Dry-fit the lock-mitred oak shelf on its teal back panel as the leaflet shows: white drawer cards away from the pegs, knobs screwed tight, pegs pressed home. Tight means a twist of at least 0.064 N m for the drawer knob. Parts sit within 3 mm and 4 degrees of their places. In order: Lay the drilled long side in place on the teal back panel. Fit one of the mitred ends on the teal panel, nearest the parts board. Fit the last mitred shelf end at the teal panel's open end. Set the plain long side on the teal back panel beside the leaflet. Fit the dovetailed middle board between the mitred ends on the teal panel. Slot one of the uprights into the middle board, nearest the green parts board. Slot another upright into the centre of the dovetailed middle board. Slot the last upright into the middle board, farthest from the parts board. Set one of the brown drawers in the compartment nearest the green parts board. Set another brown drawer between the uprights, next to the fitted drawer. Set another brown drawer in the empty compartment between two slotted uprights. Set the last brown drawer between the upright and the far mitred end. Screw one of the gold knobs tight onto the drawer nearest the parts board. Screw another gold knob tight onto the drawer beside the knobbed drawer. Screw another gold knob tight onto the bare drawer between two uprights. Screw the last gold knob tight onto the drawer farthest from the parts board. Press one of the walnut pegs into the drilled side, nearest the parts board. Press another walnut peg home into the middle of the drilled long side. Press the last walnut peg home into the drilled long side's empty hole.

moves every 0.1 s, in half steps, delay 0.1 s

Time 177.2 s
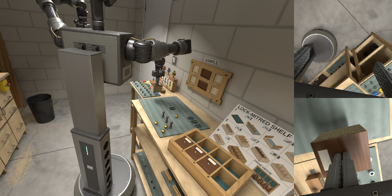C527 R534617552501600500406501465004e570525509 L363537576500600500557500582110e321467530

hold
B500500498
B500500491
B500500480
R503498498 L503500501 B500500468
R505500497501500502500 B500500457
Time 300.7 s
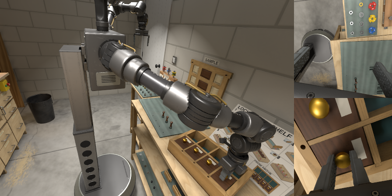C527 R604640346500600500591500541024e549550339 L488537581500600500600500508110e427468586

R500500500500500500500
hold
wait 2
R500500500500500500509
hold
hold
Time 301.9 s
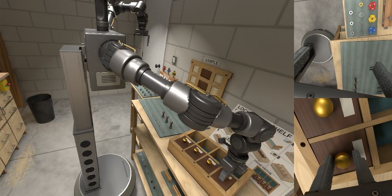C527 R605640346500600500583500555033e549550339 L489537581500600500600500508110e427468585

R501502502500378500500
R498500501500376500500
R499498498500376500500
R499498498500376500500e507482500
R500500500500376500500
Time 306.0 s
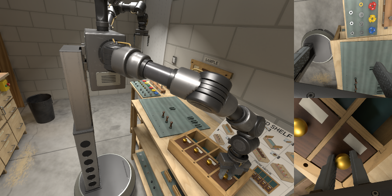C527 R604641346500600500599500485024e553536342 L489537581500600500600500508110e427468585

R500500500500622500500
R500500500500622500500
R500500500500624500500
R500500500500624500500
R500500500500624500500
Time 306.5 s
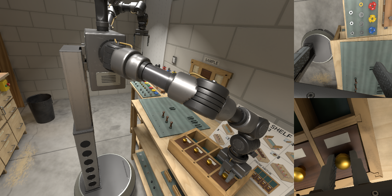C527 R605641346500600500537500407024e552540340 L489537581500600500600500508110e427468585

R500500500500624500500
R500500500500624500500
R500500500500624500500
R500500500500624500500
R500500500500624500500
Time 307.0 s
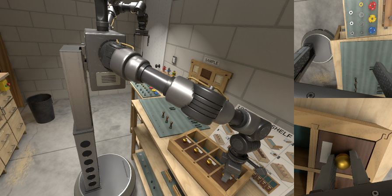C527 R605641346500600500439500421024e550544339 L489537581500600500600500508110e427468585

R498500501500624500500
R499500503500624500500e497508499
R499500503500624500500
R501500502500624500500
R500500500500624500500
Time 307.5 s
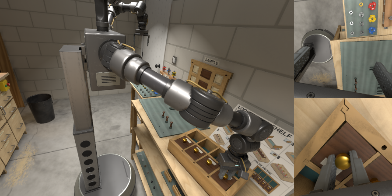C527 R605641346500600500401500513024e549547339 L489537581500600500600500508110e427468585

R500500500500626500500
R500500500500624500500
R500500500500624500500
R500500500500622500500
R498500501502624499500
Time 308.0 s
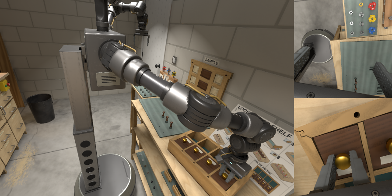C527 R605641346500600500462500592024e549551339 L489537581500600500600500508110e427468585

R498500501502624499500
R501500502500624500500e501506504
R500500500500624500500
R500500500500624500500
R500500500500622500500
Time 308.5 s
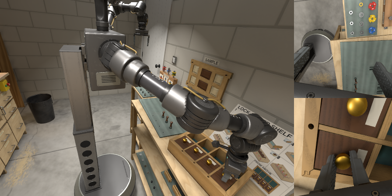C527 R605641346500600500560500580024e548553340 L489537581500600500600500508110e427467585

R500500500500586500500
R501500502500542500500
hold
hold
R498500501500500500510
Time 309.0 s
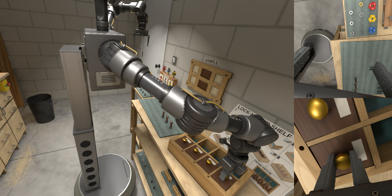C527 R605641346500600500591500542024e548555340 L489537581500600500600500508110e427467586

R500500500500500500509
hold
R500500500
R498500501500498500500
R498500501500462500500
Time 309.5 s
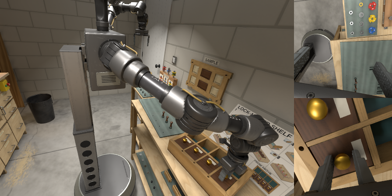C527 R605641347500600500591500542033e548555340 L489537581500600500600500508110e427467586

R500500500500418500500
R500498500500388500500
R499500498500378500500
R500500500500376500500
R500500500500376500500
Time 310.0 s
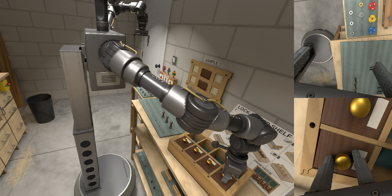C527 R605641346500600500537500593033e548554340 L489537581500600500600500508110e427467586

R500498500500376500500e502482496
R500498500500376500500
R500500500500378500500
R500500500500378500500
R500500500500376500500
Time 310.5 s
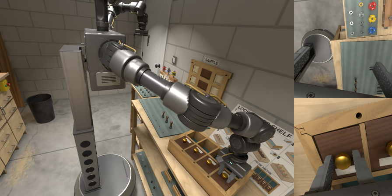C527 R605641347500600500439500579033e549550339 L489537581500600500600500508110e427468585

R500500500500376500500
R500500500500376500500
R499500498500376500500
R500498500500376500500e506482501
R500500500500376500500
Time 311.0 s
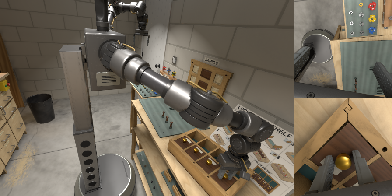C527 R605641346500600500401500487033e549548339 L489537581500600500600500508110e427468585

R500500500500376500500
R498500501500376500500
R500498500500376500500
R500500500500378500500
R500500500500378500500
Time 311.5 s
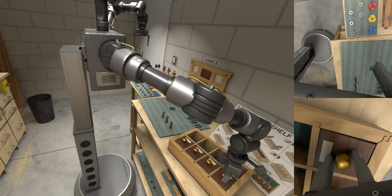C527 R605641346500600500462500407033e551544340 L489537581500600500600500508110e427468585

R500500500500376500500
R500498500502376499500e506476501
R500500500502376499500
R500500500500376500500
R500500500500376500500
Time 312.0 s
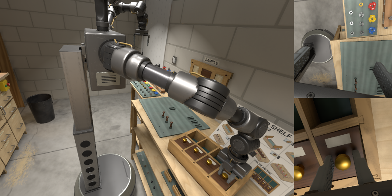C527 R605641346500600500561500421033e552540340 L489537581500600500600500508110e427468585

R500498500500378500500
R500500500500378500500
R498500501500376500500
R500500500500378500500
R500498500500414500500
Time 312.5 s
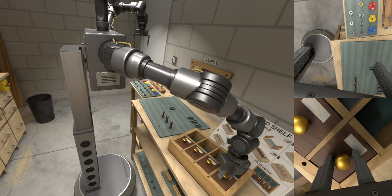C527 R605641347500600500599500512033e553536342 L489537581500600500600500508110e427468585

R500498500500460500500
R499500498500490500500
R500500500
hold
R500500500500502500488
hold
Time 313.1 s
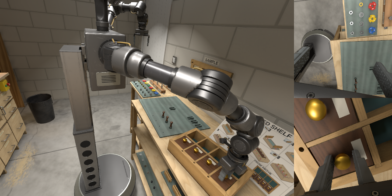C527 R605641347500600500592500540033e554535342 L489537581500600500600500508110e427468585

R500500500500500500500
hold
R498500501500516500500
R498500501500560500500
R500500500500600500500
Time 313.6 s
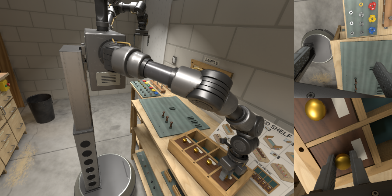C527 R605641346500600500593500537024e554535342 L489537581500600500600500508110e427468585

R500500500500620500500
R500500500500612500500
R500500500500584500500
R500500500500558500500
R500500500500544500500
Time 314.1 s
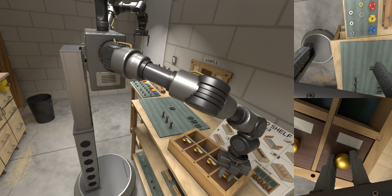C527 R604641346500600500589500455024e552539341 L489537581500600500600500508110e427468585

R500500500500542500500
R500500500500540500500
R500500500500552500500
R500500500500580500500
R500500500500606500500
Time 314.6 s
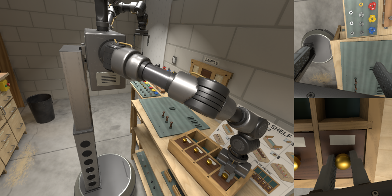C527 R605641346500600500566500425024e552540341 L489537581500600500600500508110e427468585

R500500500500620500500
R500500500500622500500
R500500500500624500500e496508498
R500500500500624500500
R500500500500624500500
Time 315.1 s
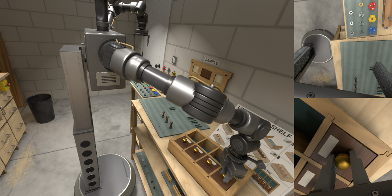C527 R605641346500600500476500403024e551544340 L489537581500600500600500508110e427468585

R500500500500624500500
R500500500500624500500
R498500501500624500500
R498500501500624500500
R498500501500624500500
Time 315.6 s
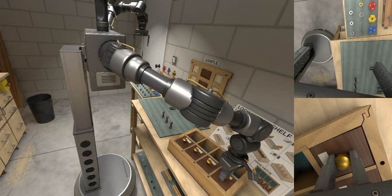C527 R605641346500600500404500472024e550547339 L489537581500600500600500508110e427468585

R501500502500622500500
R501500502500624500500
R500500500500624500500
R498500501500624500500e498506501
R500500500500624500500
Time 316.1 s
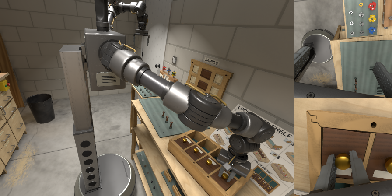C527 R605641346500600500428500569024e549550339 L489537581500600500600500508110e427468585

R500500500500624500500
R500500500500624500500
R500500500500622500500
R500500500500624500500
R501500502502622499500
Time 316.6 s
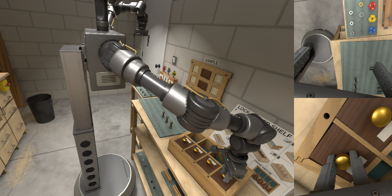C527 R605641346500600500523500597024e548553340 L489537581500600500600500508110e427467586

R499500503500624500500
R499500503500606500500
R500500500500564500500
R500500500
R500500500500504500500
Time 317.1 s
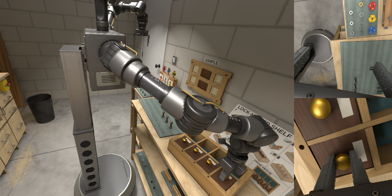C527 R604641346500600500590500543024e548556341 L489537581500600500600500508110e427467586

hold
hold
R500500500500500500510
R500500500500500500509
hold
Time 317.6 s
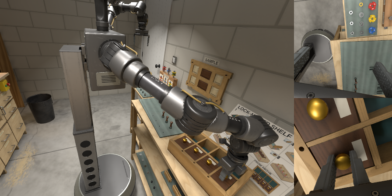C527 R604641346500600500591500542024e548556341 L489537581500600500600500508110e427467586

hold
R500500500500496500500
R500500500500466500500
R500500500500424500500
R500500500500396500500
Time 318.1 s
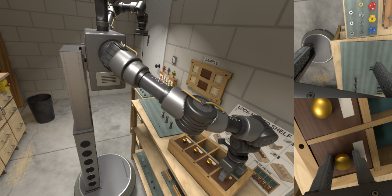C527 R605641347500600500584500554033e548556341 L489537581500600500600500508110e427467586

R500500500500388500500e502482496
R500500500500388500500
R500498500500388500500
R500498500500386500500
R497500499500386500500
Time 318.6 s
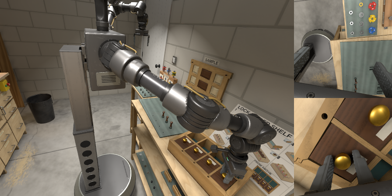C527 R605641347500600500506500600033e549553340 L489537581500600500600500508110e427467586

R500500500500386500500
R500500500500388500500
R500500500500388500500
R500498500500388500500
R500500500500386500500
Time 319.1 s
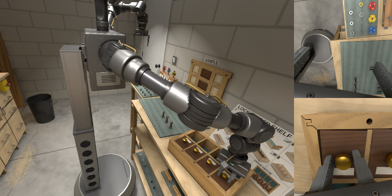C527 R605641347500600500422500563033e549550340 L489537581500600500600500508110e427467586

R500498500500386500500
R500500500500388500500
R500498500500386500500e504482499
R500500500500386500500
R500500500500390500500
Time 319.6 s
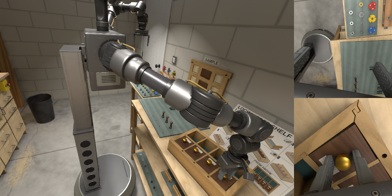C527 R605641347500600500404500472033e550547340 L489537581500600500600500508110e427468586

R500500500500420500500
hold
hold
R498500501500500500500
hold
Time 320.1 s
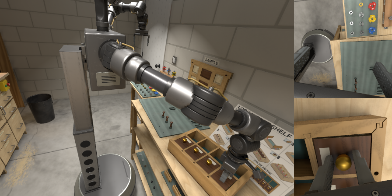C527 R605641346500600500425500433033e550545340 L489537581500600500600500508110e427468585

hold
R500500500500500500488
hold
hold
hold
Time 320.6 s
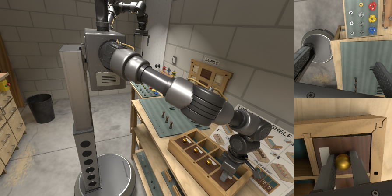C527 R605641347500600500425500433024e550546340 L489537581500600500600500508110e427468585

R500500500500518500500
R500500500500558500500
R500500500500598500500
R500500500500618500500
R500500500500620500500
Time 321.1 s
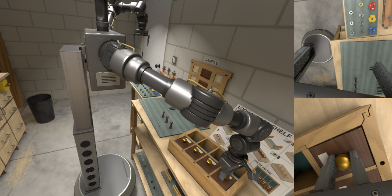C527 R605641347500600500404500471024e550547340 L489537581500600500600500508110e427468585

R500500500500620500500
R500500500500620500500
R500500500500622500500e498508501
R500500500500622500500
R500500500500622500500
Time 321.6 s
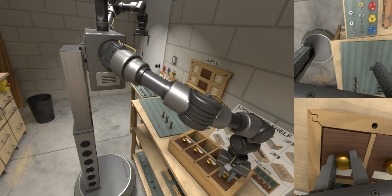C527 R605641346500600500425500567024e549550340 L489537581500600500600500508110e427468585

R500500500500620500500
R498500501500620500500
R500500500500622500500
R500500500500622500500
R500500500500604500500
